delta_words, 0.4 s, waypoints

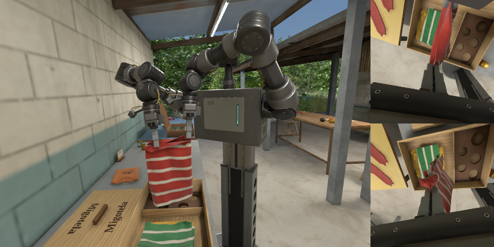R -125 206 663, 10 98 -17, -5 18 98, 3. L 4 179 670, -8 98 -19, -5 19 98, 2. Base. Camera 602, -1 19 98, 100 5 0

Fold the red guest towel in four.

R left 10 down 9 near 45 tipnear 1 cw 4 close 3 L left 10 down 8 near 56 tipnear 1 cw 4 open 3 B500500500
